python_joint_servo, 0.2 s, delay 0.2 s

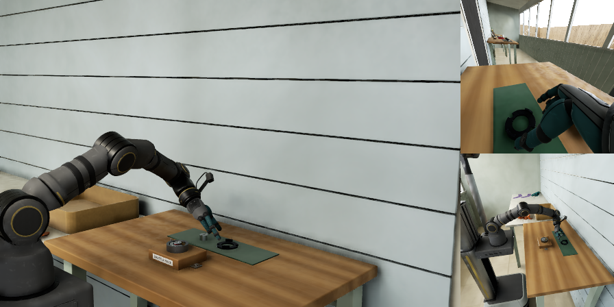R joints 8 59 29 63 110 -94 1, 584 -88 44, 42 -45 -79, -74 -67 0, 50, tips 12 -3 104, 12 82 105, 5 37 62. Torso joints 539. Base. Camera -426 -1062 488, 73 67 -16, 68 -74 0
arm.servo_j([0.136, 1.021, 0.510, 1.107, 1.916, -1.641, 0.011])
arm.gripper.move(0.050)
arm.move_thumb(0.012, -0.003, 0.104)
arm.move_index(0.012, 0.082, 0.105)
arm.move_middle(0.005, 0.037, 0.062)
torso.move(0.539)
base.move(0.000, 0.000, 0.000)

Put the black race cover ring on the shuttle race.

arm.servo_j([0.133, 1.044, 0.504, 1.079, 1.910, -1.639, 0.000])
arm.move_thumb(0.013, -0.003, 0.104)
arm.move_index(0.013, 0.082, 0.105)
